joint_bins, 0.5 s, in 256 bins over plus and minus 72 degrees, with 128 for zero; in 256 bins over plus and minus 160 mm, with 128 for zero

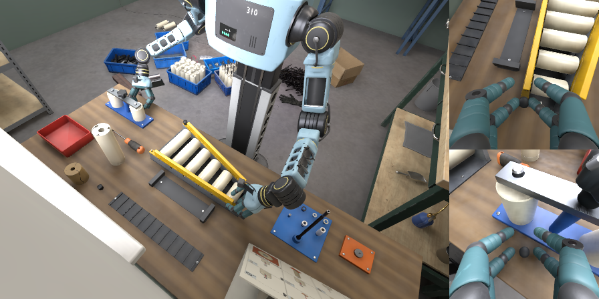R joints -46 18 31 107 78 -54 17, 285 -389 789, 57 34 -75, 51 -86 0, 30, tips 19 -23 131, 19 23 131, -19 23 131, -19 -23 131. L joints 7 20 6 89 54 -93 10, 460 247 844, 13 -56 -82, -98 -22 0, 30, tips 19 23 131, 19 -23 131, -19 -14 130, -19 14 131. Torso joints 769. Base. Camera 767 350 1555, -53 -29 -80, -56 83 7

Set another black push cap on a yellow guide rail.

128 128 128 128 128 128 128 68 128 128 128 128 128 128 128 128 128 128 128 128 128 128 128 128 128 128 128 62 128 126 128 128 130 128 128 112 133 128 145 133 128 128 128 128
